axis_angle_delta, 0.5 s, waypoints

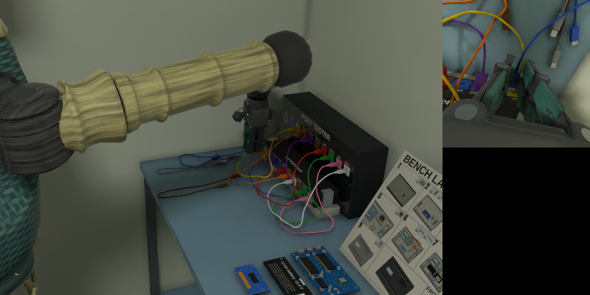R 909 -198 87, 6 8 -100, 62 78 10, 15. Base. Camera -471 -927 862, 76 47 -45, 53 -85 2

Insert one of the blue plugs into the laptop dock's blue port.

position: -4.4 -7.4 -1.1; rotation: -0.78 0.63 0.08 0.7; gripper: 0.0
base: 0.0 0.0 0.0
